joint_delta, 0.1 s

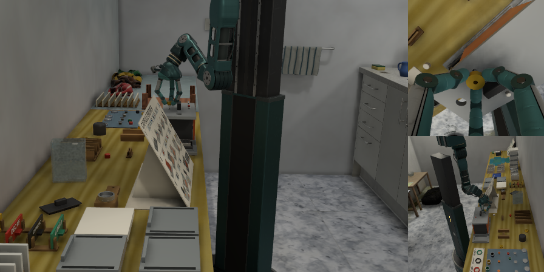R joints 109 -2 121 42 -108 114, 54 -288 195, 0 -1 -100, -90 44 0, 22, tips 0 -20 152, 16 9 152, -17 10 152. Torso joints 836. Base. Camera 1470 1143 620, -72 -63 -27, -66 75 3

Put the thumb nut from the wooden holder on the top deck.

R500494492497510491485t500512495i485491492m514492492 B500500500
